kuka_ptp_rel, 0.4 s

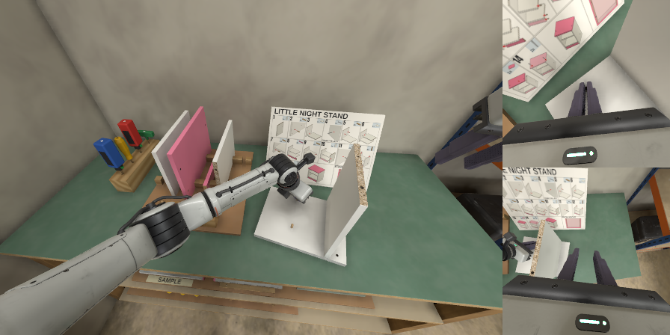R joints 101 73 -72 121 81 -99 58, 460 -363 357, 46 -14 -88, -25 -97 2, 36. L joints 55 -6 -63 56 40 -62 10, 592 -125 38, 36 -34 -87, -69 -72 0, 6. Torso joints 396. Base. Head 6 43. Camera 152 8 589, 72 7 -69, 10 -100 0

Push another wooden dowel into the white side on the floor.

L: GRIP(26.2)
